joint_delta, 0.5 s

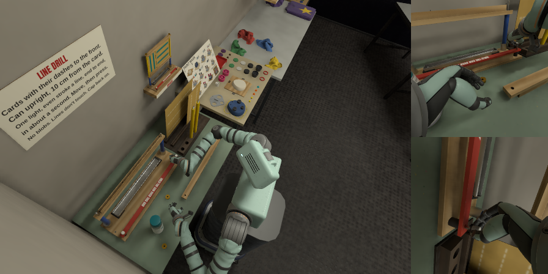R joints 63 29 -79 94 48 -118 86, 523 -126 85, 22 -71 -67, 95 32 -3, 12, tips 13 28 104, 18 51 105, 4 54 105. L joints -2 50 -21 128 60 -51 61, 356 167 92, -6 -62 -79, -100 9 0, 30, tips 12 -18 104, 18 -60 105, 4 -61 105. Torso joints 268. Base. Camera 177 517 1481, 14 -53 -84, -91 -40 10

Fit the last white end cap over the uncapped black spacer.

R495508500503488529501488t500503500i500498499m500498500 L500500500500500500500501t500500500i500500500m500499500 B500500500
